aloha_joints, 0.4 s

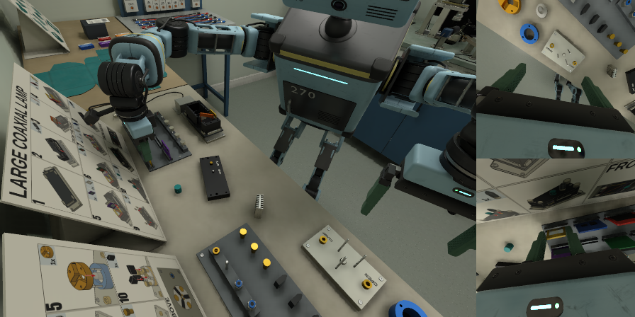R joints 133 38 -98 68 -82 91 -128, 637 -310 902, 0 -1 -100, -39 -92 1, 38. L joints 144 32 -92 64 102 -107 33, 617 273 1049, 0 0 -100, 0 -100 0, 110. Torso joints 323. Base. Camera 912 133 1349, -63 -34 -70, -52 85 6
[2.516, 0.567, -1.608, 1.109, 1.782, -1.859, 0.569, 1.00, 2.316, 0.661, -1.718, 1.184, -1.435, 1.594, -2.230, 0.35, 0.323, 0.000, 0.000, 0.000]

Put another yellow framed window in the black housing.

[2.516, 0.568, -1.608, 1.112, 1.782, -1.859, 0.570, 1.00, 2.344, 0.658, -1.706, 1.177, -1.426, 1.630, -2.232, 0.00, 0.323, 0.000, 0.000, 0.000]
